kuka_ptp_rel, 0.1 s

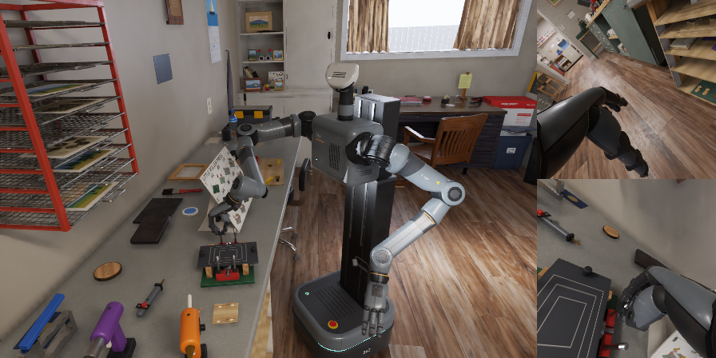R joints 81 32 -91 94 52 -89 123, 612 -18 854, 0 1 -100, 78 -62 0, 8, tips 17 34 123, 25 59 124, 6 56 124, -14 43 56. L joints -53 37 -9 116 -21 -43 84, 240 435 634, 0 0 -100, -71 -70 0, 96, tips 17 13 122, 29 -106 123, 6 -107 125, -18 -107 121. Torso joints 604. Base. Camera 902 1078 1568, -38 -83 -41, -90 43 -4

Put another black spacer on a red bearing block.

R: PTP_REL {A1 -0.05, A2 0.04, A3 -0.03, A4 0.08, A5 -0.06, A6 0.00, A7 0.06}
R: GRIP(0.0)
R: SET_thumb({thumb_x 0.3, thumb_y -1.5, thumb_z 0.5})
